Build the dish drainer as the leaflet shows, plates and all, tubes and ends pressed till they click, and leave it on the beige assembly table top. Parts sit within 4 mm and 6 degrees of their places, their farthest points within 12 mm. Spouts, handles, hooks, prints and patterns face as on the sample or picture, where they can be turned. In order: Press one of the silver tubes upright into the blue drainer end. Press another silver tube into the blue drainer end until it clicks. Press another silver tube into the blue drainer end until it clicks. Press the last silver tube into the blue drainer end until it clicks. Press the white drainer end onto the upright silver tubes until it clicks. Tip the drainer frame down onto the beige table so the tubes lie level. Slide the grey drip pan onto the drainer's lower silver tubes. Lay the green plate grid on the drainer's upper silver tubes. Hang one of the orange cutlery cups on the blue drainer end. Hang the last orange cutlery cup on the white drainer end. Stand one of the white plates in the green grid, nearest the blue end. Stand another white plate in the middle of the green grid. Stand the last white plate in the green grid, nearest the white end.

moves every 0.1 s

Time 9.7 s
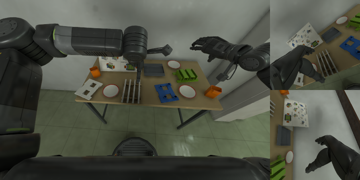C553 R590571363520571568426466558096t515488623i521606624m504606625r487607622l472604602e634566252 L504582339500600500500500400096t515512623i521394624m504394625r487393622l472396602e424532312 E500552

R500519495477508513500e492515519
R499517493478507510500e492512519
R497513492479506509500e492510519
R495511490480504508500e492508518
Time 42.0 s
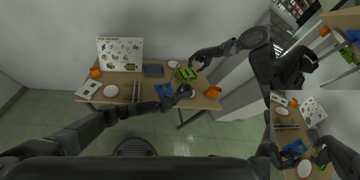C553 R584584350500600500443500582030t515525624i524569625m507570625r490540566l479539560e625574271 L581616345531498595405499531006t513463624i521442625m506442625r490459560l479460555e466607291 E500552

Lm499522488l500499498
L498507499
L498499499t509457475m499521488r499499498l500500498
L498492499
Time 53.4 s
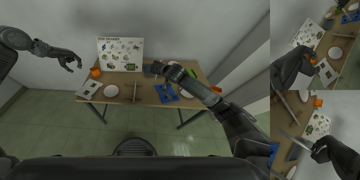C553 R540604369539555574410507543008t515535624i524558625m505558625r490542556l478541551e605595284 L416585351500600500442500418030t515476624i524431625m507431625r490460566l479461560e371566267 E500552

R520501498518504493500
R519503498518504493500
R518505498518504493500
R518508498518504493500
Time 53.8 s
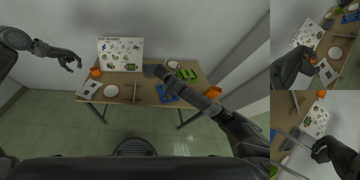C553 R548604369548531582413504549008t515535624i524558625m505558625r490542556l478541551e608600274 L416585351500600500442500418030t515476624i524431625m507431625r490460566l479461560e371566267 E500552

R518509499518504492500i497485494
R516509499517504492500
R513508499515503494500
R509506499511502496500
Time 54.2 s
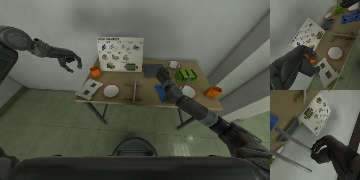C553 R554607369554506584416500554008t515535624i524558625m505557625r490542556l478541551e608607265 L416585351500600500442500418030t515476624i524431625m507431625r490460566l479461560e370566268 E500552

R505503499506501497500
hold
R501499500
hold
hold
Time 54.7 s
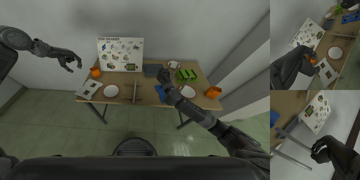C553 R556608369555501584416500555008t515535624i524558625m505557625r490542556l478541551e607609263 L416585351500600500442500418030t515476624i524431625m507431625r490460566l479461560e371566268 E500552

Rt503528488l501498502
hold
Rl501498502
Rr500501499l502498502
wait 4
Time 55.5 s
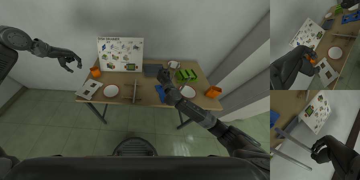C553 R556608369555501584416500555008t515535624i524558625m505558625r490543556l480538554e607608263 L416585351500600500442500418030t515476624i524431625m507431625r490460566l479461560e371566268 E500552

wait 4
R501501500499500500500
R501502500498499500500
R501504500
R500506500
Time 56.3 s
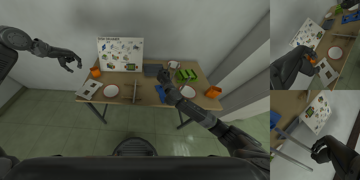C553 R556610369554502584416501554008t515535624i524558625m505558625r490543556l480538554e607608263 L416585351500600500442500418030t515476624i524431625m507431625r490460566l479461560e371566268 E500552

R500508499
R501508499
R501507499e500501500
R501507500
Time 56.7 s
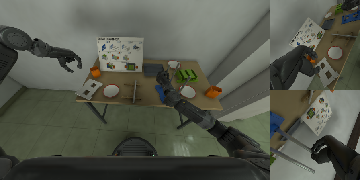C553 R555613369554502584416501554008t515535624i524558625m505558625r490543556l480538554e607609262 L416585351500600500442500418030t515476624i524431625m507431625r490460566l479461560e371566268 E500552

R501505500
hold
hold
hold
R501502499t502517495i499493498m501493497r500497509l499501505
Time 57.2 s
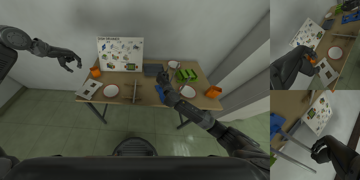C553 R555614369554502584416501554008t515535624i524558625m505558625r490543556l480538554e607609262 L416584351500600500442500418030t515476624i524431625m507431625r490460566l479461560e371566268 E500552

R501505499t504532485i497485493m500486492r500498506l499502503
R501507500t507544474i496478489m499479487r500499502l500502500
R500508500
R501509499m499479488r500500497l501501498
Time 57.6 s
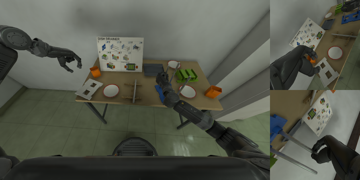C553 R555616370554501584416500554007t513536624i521557625m507557625r490541560l479540555e606610262 L416584351500600500442500418030t515476624i524431625m507431625r490460566l479461560e371566268 E500552

R501511499t508543475r500501497l500500498
Rl500500498
hold
R502504500r499501498l500501498
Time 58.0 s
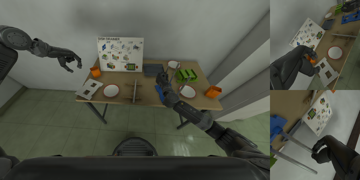C553 R556616370554500584416500554007t512536624i520557625m506558625r490542558l479540553e606611262 L416584351500600500442500418030t515476624i524431625m507431625r490460566l479461560e371566268 E500552

R501499499
R501496500
R501493500
R501492500
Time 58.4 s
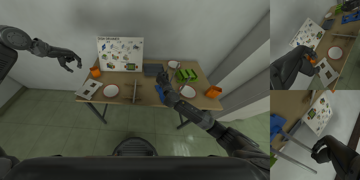C553 R555614369554502584416501554007t514536624i520558625m506557625r490543556l478541552e606610262 L416584351500600500442500418030t515476624i524431625m507431625r490460566l479461560e370566267 E500552

R501493499
hold
hold
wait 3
R500500500
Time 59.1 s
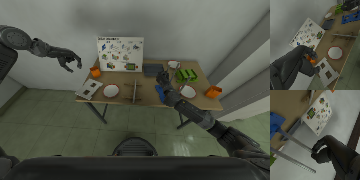C553 R556613369554502584416501554007t514536624i520558625m506557625r490543556l478541552e607609262 L416584351500600500442500418030t515476624i524431625m507431625r490460566l479461560e371566268 E500552

hold
hold
hold
R501503500
R501507500
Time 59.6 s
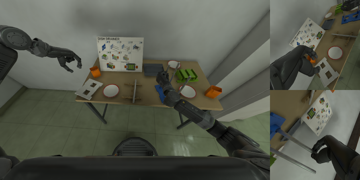C553 R555614369554502584416501554007t514536624i520558625m506557625r490543556l478541552e606610262 L416584351500600500442500418030t515476624i524431625m507431625r490460566l479461560e371566268 E500552

R501510499
R501510499
R501512499
R501514499
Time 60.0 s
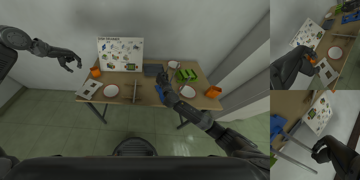C553 R556616370554501584416500554007t512536624i520558625m506557625r490543556l478541552e605611262 L416584351500600500442500418030t515476624i524431625m507431625r490460566l479461560e371566268 E500552

R501514499
hold
hold
R501514499
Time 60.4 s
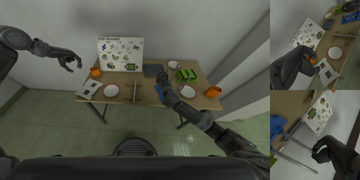C553 R556617370554500584416500554007t512536624i520557625m506558625r490543556l478541552e605611262 L416584351500600500442500418030t515476624i524431625m507431625r490460566l479461560e371566268 E500552

R501515499
hold
R501515499
hold
hold
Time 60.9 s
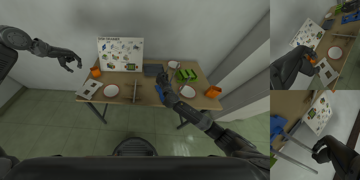C553 R556617370554500584416499554007t511536624i520558625m506558625r490543556l478541552e605612262 L416584351500600500442500418030t515476624i524431625m507431625r490460566l479461560e371567269 E500552

R500507499
R500500499
R501496499
R500493499
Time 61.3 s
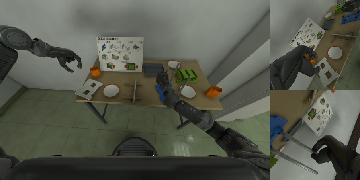C553 R556616369554502584416501554007t513536624i520558625m506557625r490543556l478541552e606611261 L416584351500600500442500418030t515476624i524431625m507431625r490460566l479461560e371566267 E500552

R500491499
R501491499
R501495499
Rt506543475m498480489l500501499
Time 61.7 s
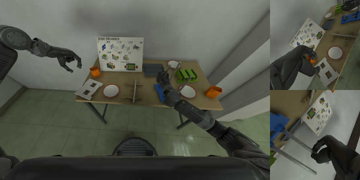C553 R555614369554502584416501554007t514536624i520558625m506557625r490543556l478541552e606610262 L416584351500600500442500418030t515476624i524431625m507431625r490460566l479461560e371566268 E500552

hold
hold
R501501500t502524491i500488496m498490495
R501504500t499500500i499500500m499500500l500499501
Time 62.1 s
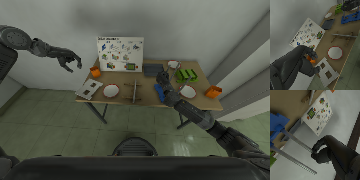C553 R555614369554502584416501554008t514535624i521558625m507557625r489543556l478542551e606610262 L416584351500600500442500418030t515476624i524431625m507431625r490460566l479461560e371566267 E500552

R501505499t500499500i499501500m499501500e500499500
R501505499t500499500i499502500m500501500
Rt500499499m500501499
R500502498t500498499i500502499m500502499
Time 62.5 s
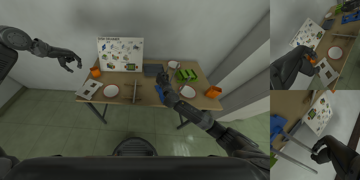C553 R556616369554502584416501554013t514533624i520560625m507560625r489543556l477541552e606610262 L416585351500600500442500418030t515476624i524431625m507431625r490460566l479461560e371566268 E500552

R497500494t501492500i501509500m500508500r500498503l501500502
R493499487t501491500i502510500m500511500r501497504l501500503
R488495480t501494500i501506500m500508500r500499506l501499503
R485493475i502502500m500503500r500500504l501497504
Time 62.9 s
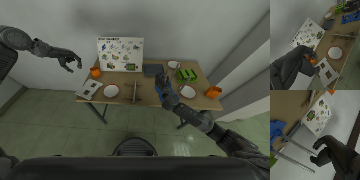C553 R552615364554502584416501554030t515524624i521569625m507570625r490540561l478540555e606611260 L416585351500600500442500418030t515476624i524431625m507431625r490460566l479461560e371566268 E500552

R486493477i502500500r500500502l501498503
R490494483m500499500r500500502l501499503
R495496491r500500502
Rr500500502
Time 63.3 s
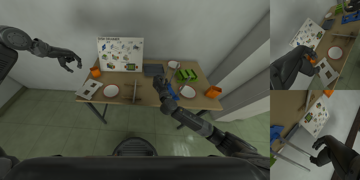C553 R548613358554502584416501554030t515524624i523569625m507569625r490540564l479538558e605613258 L416585351500600500442500418030t515476624i524431625m507431625r490460566l479461560e371566268 E500552

Rr500500502l500500501
hold
Rl500501501
R502495500499500501500 L505501500500501500500t500499500m499501500
R504489499497501503500 L511505502500503500500t500493499i500503500m499503499r500500499l500500499
